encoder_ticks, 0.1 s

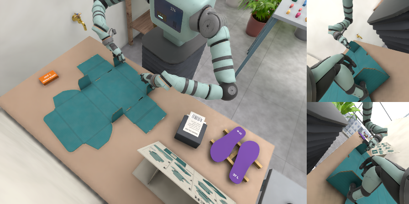R joints 31 57 -38 124 103 -67 -18, 354 -115 862, 1 17 -99, 4 99 17, 31, tips 13 9 91, 13 68 91, 5 37 63. L joints 32 56 -37 123 104 -68 -19, 357 116 862, 0 -16 -99, -3 99 -16, 30, tips 13 -10 91, 13 -68 91, 5 -37 63. Torso joints 236. Base. Camera 785 511 1645, -41 -32 -86, -69 72 6
2405,2696,1620,3455,3224,1283,1846,31,13,9,91,13,68,91,5,37,63,2409,2690,1622,3445,3237,1272,1834,30,13,-10,91,13,-68,91,5,-37,63,236,0,0,2048

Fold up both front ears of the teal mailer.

2445,2640,1569,3447,3151,1272,1916,30,13,10,90,13,69,91,5,37,62,2448,2636,1572,3435,3166,1264,1901,30,13,-10,91,13,-68,91,5,-37,62,236,0,0,2048
